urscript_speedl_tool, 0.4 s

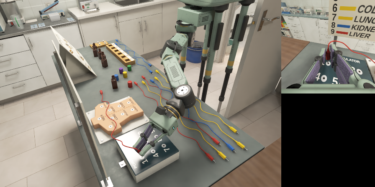R -31 509 368, -68 34 -65, -69 -2 72, 13. Base. Camera 611, -4 60 80, 100 7 0

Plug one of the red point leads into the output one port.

speedl(in_tool([-0.024, 0.003, 0.010, 0.00, 0.00, 0.00]), a=5)
rq_move(231)
set_base([0.000, 0.000, 0.000])
